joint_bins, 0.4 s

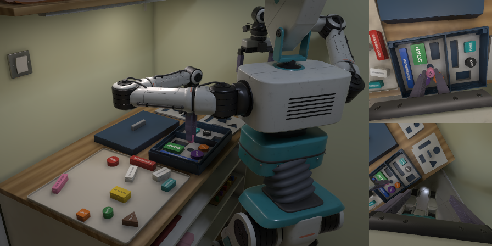R joints 124 24 -91 101 -57 96 -101, 367 -61 1094, 0 0 -100, 0 -100 0, 128. L joints 86 63 -86 133 89 -91 -67, 330 230 886, 0 -1 -100, 68 -74 1, 27. Torso joints 322. Base. Camera -824 678 1523, 85 -31 -42, -33 -94 2

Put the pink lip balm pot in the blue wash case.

128 128 128 128 128 128 128 255 116 126 120 128 110 136 130 42 128 128 128 128
